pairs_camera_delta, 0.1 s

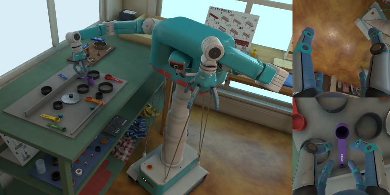R -384 -164 1734, 22 90 38, -97 25 -2, 48, tips 0 -31 123, 31 0 123, 0 30 123, -30 0 123. L 212 6 1085, -8 81 58, -70 -45 55, 126, tips 0 73 123, 73 0 123, 0 -73 123, -73 0 123. Base. Camera 987, 7 -81 -58

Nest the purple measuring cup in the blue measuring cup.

R: position x=-1 y=+6 z=+4 rotation rx=+0.0 ry=+0.1 rz=+0.1 grip=+1 thumb thumb_x=+0 thumb_y=+0 thumb_z=+0 index index_x=+0 index_y=+0 index_z=+0 middle middle_x=+0 middle_y=+0 middle_z=+0 ring ring_x=+0 ring_y=+0 ring_z=+0 | L: position x=+0 y=+0 z=+0 | base forward=+0 left=+0 turn_left=+0.0
